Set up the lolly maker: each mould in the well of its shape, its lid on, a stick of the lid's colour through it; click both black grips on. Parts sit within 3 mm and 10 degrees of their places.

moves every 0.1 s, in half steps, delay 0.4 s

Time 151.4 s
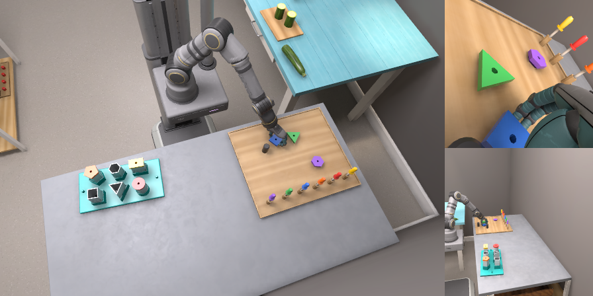C566 R569787390500600500580500440038t513513605i519564605m504563605e501685437

R408416462500510500500
R392432457500512500500
R388444455500514500500
R400464461501512502500
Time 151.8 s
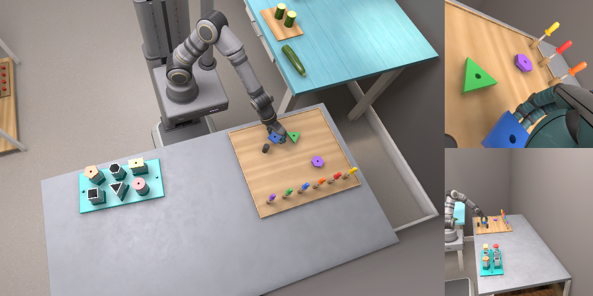C566 R563774388500600500579500439038t513513605i519564605m504563605e492680442

R416478469502510503500t502537486i499481495
R429486473501508502500
R431484469500508500500
R415478462500510500500
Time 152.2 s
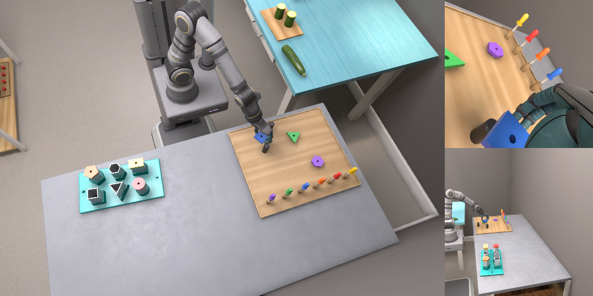C566 R547763381501600499575499434038t513513605i519564605m504563605e479675442

R394476457498512501500
R380476451498514501500
R374478450498516501500
R374480450500516500500
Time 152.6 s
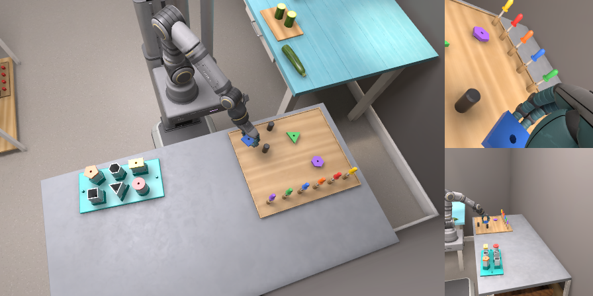C566 R534761376500600500571500430038t512513604i519564605m504563605e462674434

R374484450500514500500e413534518
R373486449501514502500e421536518
R373488449501514502500e431536518
R373488449501516502500e442534519
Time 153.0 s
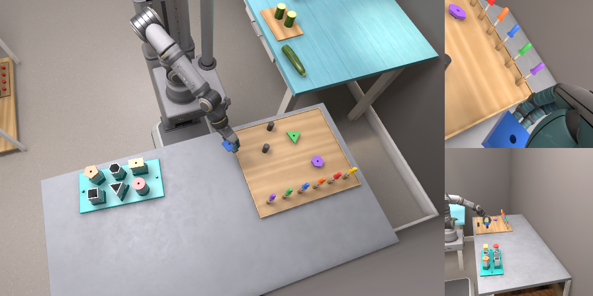C566 R513757368500600500565499424038t512513604i519564605m504563605e444676435

R374490450500516500500e449534519
R373490449498516501500e454532515
R373492449500514503500
R373492449501514502500
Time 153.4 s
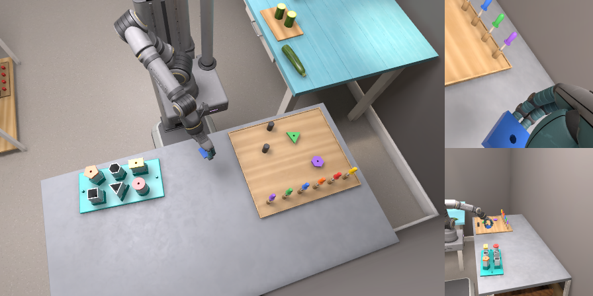C566 R491754359501600500558500419038t512513604i519564605m504563605e429683438

R374492450501514502500
R374490450500516500500
R374490450498516501500
R373490449498516501500e472534483
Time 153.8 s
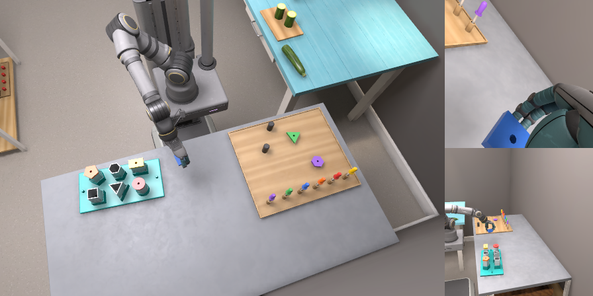C566 R468752350500600500550500414038t512513604i519564605m504563605e420689440

R373492449500514503500
R373496449501514502500
R374498450501516502500
R375500449500516500500
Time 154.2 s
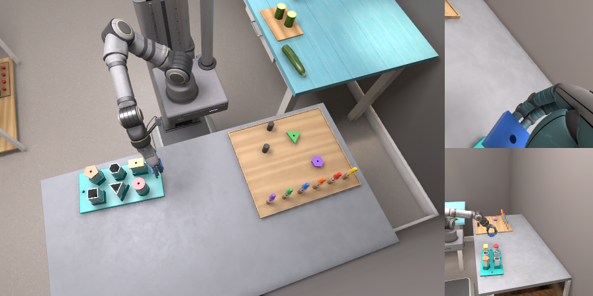C566 R446751341501600500542500409038t512513604i519564605m504563605e415694440

R374504450498516501500
R375514449498514501500
R377522451498512501500
R388540455500510503500t502537487m501480492
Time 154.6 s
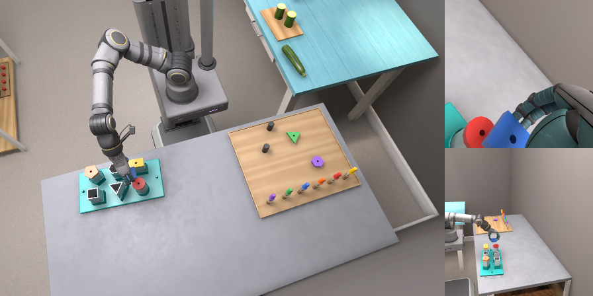C566 R423750332501600501534500406038t512513604i519564605m504563605e411700435

R402552461500508503500
R434556473
R465550484
R487532493
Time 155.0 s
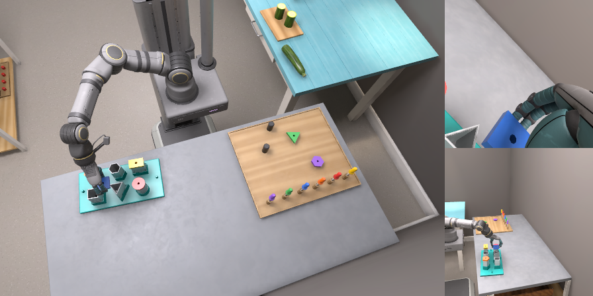C566 R401752324501600500526500404038t512513604i519564605m504563605e408708426

hold
hold
Rt506537487
hold
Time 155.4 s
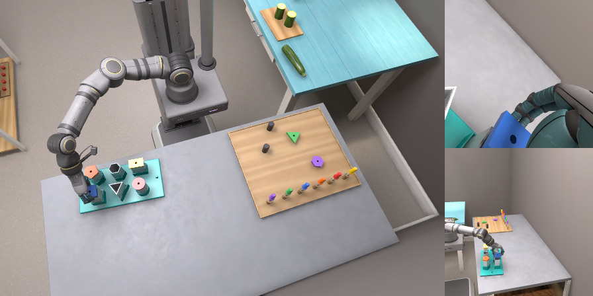C566 R390762319500600500524500403037t510513604i520563605m507564605e407717418

R502498499500502500500
R503500500498506501500
R502504503497512502500t506537486
R504506505497512502500
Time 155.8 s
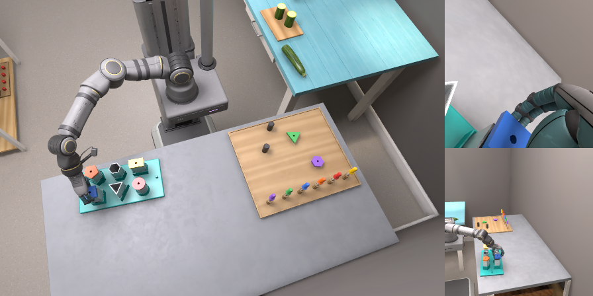C566 R390763319500600500524500403037t510513604i520563605m507564605e407718418

R502506503497510502500
R501510502
R500514500t506538486
R502518499
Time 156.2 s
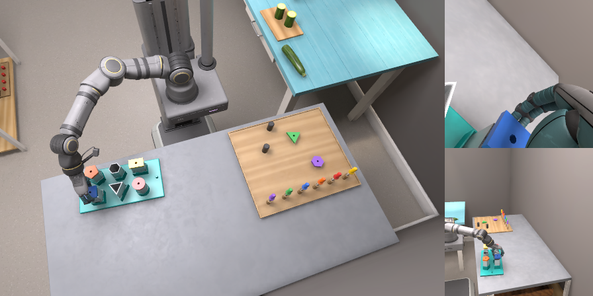C566 R390763319499600499519499402037t511513604i520563605m507564605e406717419

R502518499
R502520499
R502522499
R502520499
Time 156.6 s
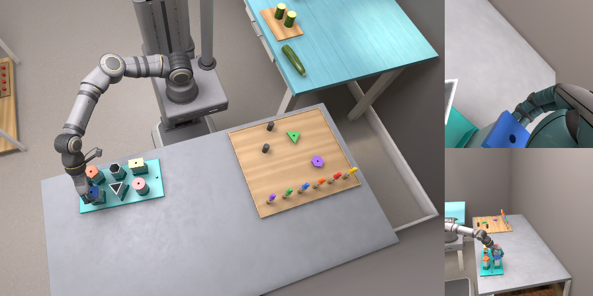C566 R390765320498600498516498401037t512513604i520563605m507563605e406716421

hold
R503514498t504537486m497481493
R503510498
hold
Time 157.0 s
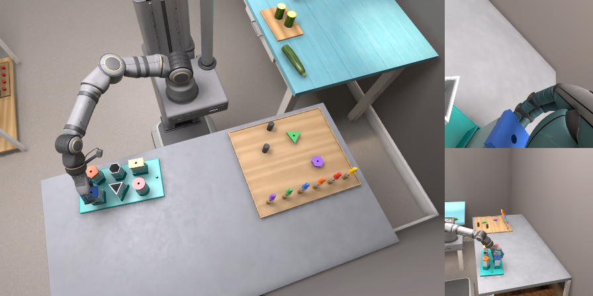C566 R390766320498600497516498401037t512513604i520563605m507563605e406716421

R502510499
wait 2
R502508499t503520496i499491498m500490497
R502506499t501500500i500499500m500499500
Rt500499500i500501500m500501500
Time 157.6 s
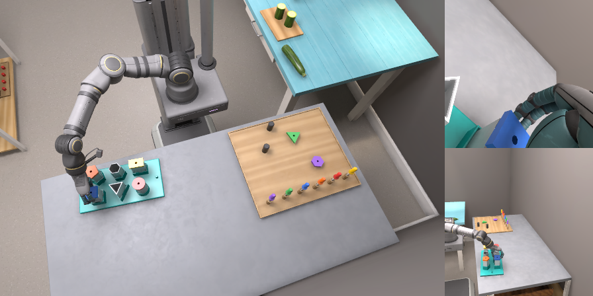C566 R390766320498600498516498401038t511513604i520563605m505564605e406716421

R502504499t500499500i500501500m500501500
R500494500503500498500t500499500i500502500m500502500
R497484500504500495500t500498500i500503500m500503500
R499476498t501493500i500508500m500508500
R500474500t502496500i500506500m500506500
Rt502498500i500503500m500502499
